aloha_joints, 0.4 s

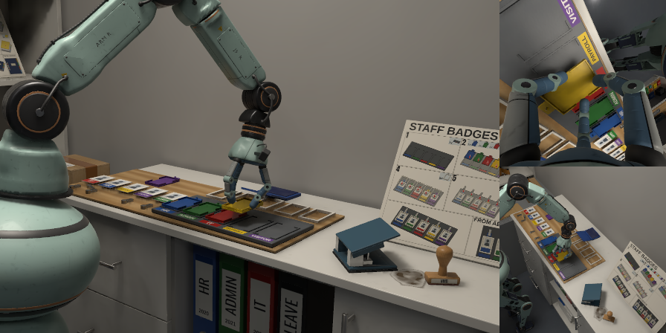R joints 27 34 102 -5 54 -142, 359 -225 77, -31 1 -95, -46 88 16, 47, tips 0 -35 146, 22 13 144, -29 20 146. Torso joints 281. Base. Camera -708 -1054 477, 78 58 -23, 60 -80 2
[0.463, 0.591, 1.777, -0.087, 0.943, -2.481, 0.33, 0.000, -0.035, 0.146, 0.022, 0.013, 0.144, -0.029, 0.020, 0.146, 0.281, 0.000, 0.000, 0.000]

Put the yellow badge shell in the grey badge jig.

[0.517, 0.648, 1.755, -0.109, 0.902, -2.518, 0.23, 0.000, -0.029, 0.145, 0.022, 0.013, 0.144, -0.023, 0.013, 0.143, 0.281, 0.000, 0.000, 0.000]
